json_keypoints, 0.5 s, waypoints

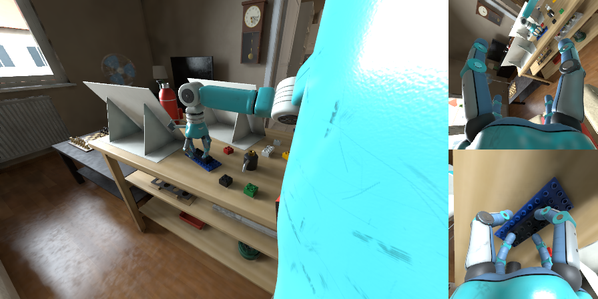R 451 -449 39, -1 1 -100, -26 -97 0, 49, tips 0 -31 123, 32 0 122, 0 32 123, -29 0 123. L 421 311 406, 13 -96 -26, -96 -7 -25, 126, tips 0 73 123, 73 0 123, 0 -73 123, -73 0 123. Base. Head -60 30. Camera 122 -78 338, 44 -75 -50, -86 -51 0
{"right": {"points": [451.9, -450.2, 158.9, 460.2, -416.0, 39.0, 442.1, -482.8, 38.7], "thumb": [0.0, -30.9, 123.3], "index": [32.4, 0.0, 122.5], "middle": [0.0, 31.7, 123.0], "ring": [-29.4, 0.0, 122.6]}, "left": {"points": [405.1, 425.4, 436.7, 350.6, 305.7, 387.3, 491.6, 315.3, 424.6], "thumb": [0.0, 72.7, 123.1], "index": [72.8, 0.0, 123.1], "middle": [0.0, -72.8, 123.1], "ring": [-72.8, 0.0, 123.1]}, "base": [0.0, 0.0, 0.000], "head": [-1.041, 0.528]}

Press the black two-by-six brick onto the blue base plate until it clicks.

{"right": {"points": [450.8, -451.4, 181.5, 459.3, -417.5, 61.8, 441.4, -483.1, 61.3], "thumb": [0.0, -30.8, 123.3], "index": [33.7, 0.0, 123.1], "middle": [0.0, 31.0, 123.4], "ring": [-34.0, 0.0, 123.7]}, "left": {"points": [404.9, 425.1, 437.5, 350.4, 305.5, 388.0, 491.3, 315.1, 425.4]}, "head": [-1.040, 0.528]}
